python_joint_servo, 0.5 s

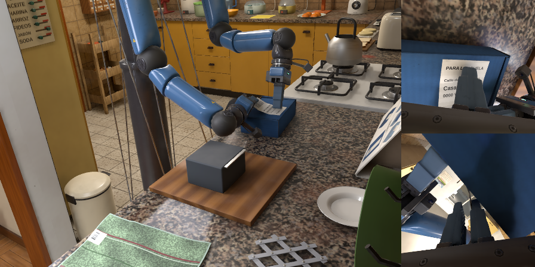R joints 7 4 63 -98 99 4, 403 -36 92, -7 99 -7, -47 -10 -88, 13. L joints -18 7 92 21 -87 -156, 480 0 80, 7 -40 -91, 6 -91 41, 0. Torso joints 841. Base. Camera 921 -1085 542, -52 74 -43, 83 55 -8
right.servo_j([0.122, 0.074, 1.098, -1.714, 1.722, 0.073])
right.gripper.move(0.013)
left.servo_j([-0.315, 0.128, 1.602, 0.371, -1.522, -2.729])
left.gripper.move(0.000)
torso.move(0.841)
base.move(0.000, 0.000, 0.000)

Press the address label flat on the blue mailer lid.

right.servo_j([0.122, 0.079, 1.089, -1.715, 1.722, 0.070])
left.servo_j([-0.347, 0.050, 1.669, 0.364, -1.502, -2.703])
